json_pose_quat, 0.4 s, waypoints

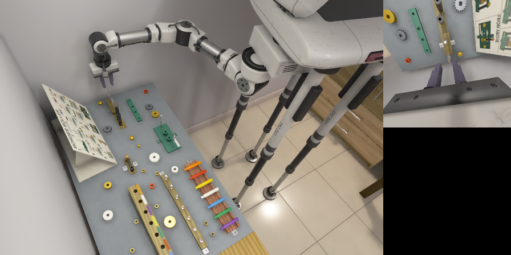R 789 -277 151, 0 0 -100, 97 23 0, 26. Base. Camera 761 652 1056, -25 -54 -81, -95 29 10
{"arm": {"position": [0.789, -0.277, 0.151], "rotation": [0.001, 0.620, 0.785, 0.000], "gripper": 0.026}, "base": [0.000, 0.000, 0.000]}

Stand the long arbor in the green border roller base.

{"arm": {"position": [0.795, -0.276, 0.075], "rotation": [0.001, 0.623, 0.782, 0.000]}}
